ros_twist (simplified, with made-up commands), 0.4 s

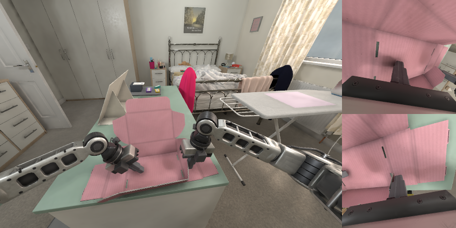R 395 -128 40, -1 18 -98, 5 -98 -18, 0. L 420 73 16, 3 -54 -84, 3 -84 54, 0. Base. Head -8 32. Camera 127 -13 459, 84 -12 -53, -14 -99 0

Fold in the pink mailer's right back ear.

right_twist: {linear: {x: 0.060, y: -0.030, z: 0.008}, angular: {x: 0.29, y: 0.02, z: -0.02}}
right_gripper: {position: 0.000}
left_twist: {linear: {x: 0.000, y: 0.000, z: 0.000}, angular: {x: 0.00, y: 0.00, z: 0.00}}
left_gripper: {position: 0.001}
cmd_vel: {linear: {x: 0.000, y: 0.000}, angular: {z: 0.000}}
head: {pan: 0.00, tilt: 0.00}
